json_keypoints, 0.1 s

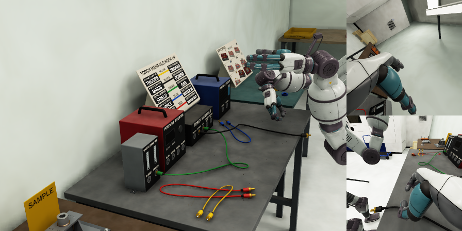R 497 -175 89, -48 21 -85, 43 90 -2, 19, tips 24 31 133, 25 86 135, 8 54 93. L 693 376 548, 95 -31 10, -31 -95 -2, 119, tips 21 14 152, 30 -130 154, 6 -130 154. Base. Camera 834 1803 881, 10 -93 -36, -99 -9 -4
{"right": {"points": [554.9, -200.7, 190.5, 488.4, -192.6, 89.0, 505.1, -157.6, 88.3], "thumb": [23.9, 30.9, 132.8], "index": [25.3, 86.0, 135.1], "middle": [8.4, 54.0, 92.6]}, "left": {"points": [579.1, 412.7, 536.0, 671.2, 309.5, 546.2, 714.1, 441.7, 548.9], "thumb": [21.4, 13.6, 151.9], "index": [29.9, -129.6, 153.6], "middle": [5.8, -130.1, 154.5]}, "base": [0.0, 0.0, 0.000]}

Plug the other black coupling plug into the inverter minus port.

{"right": {"points": [542.9, -186.5, 182.3, 475.5, -190.3, 81.2, 486.2, -152.9, 80.2], "thumb": [23.9, 30.7, 132.8], "middle": [8.4, 54.0, 92.7]}, "left": {"points": [579.3, 413.0, 535.8, 671.3, 309.7, 546.0, 714.3, 441.9, 548.8], "thumb": [21.4, 13.5, 151.9], "index": [30.0, -129.5, 153.6]}, "base": [0.0, 0.1, 0.000]}
